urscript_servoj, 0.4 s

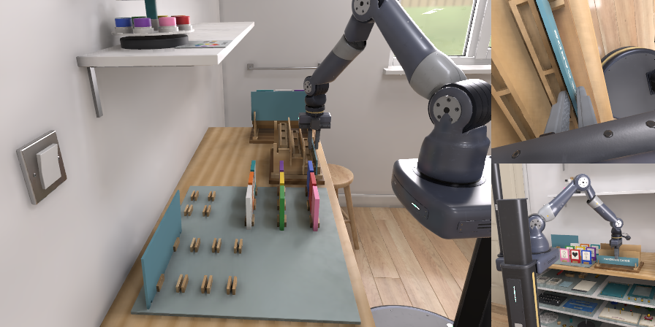R joints 62 57 78 -1 45 -144, 299 -448 86, -1 0 -100, -99 13 1, 13. Torso joints 591. Base. Camera 595 812 581, -3 -91 -40, -100 5 -2
servoj([1.0766, 0.9980, 1.3550, -0.0111, 0.7882, -2.5137])
rq_move(225)
set_torso([0.591])
set_base([0.000, 0.000, 0.0000])

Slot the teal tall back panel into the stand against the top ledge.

servoj([1.0772, 0.9886, 1.3593, -0.0106, 0.7931, -2.5146])
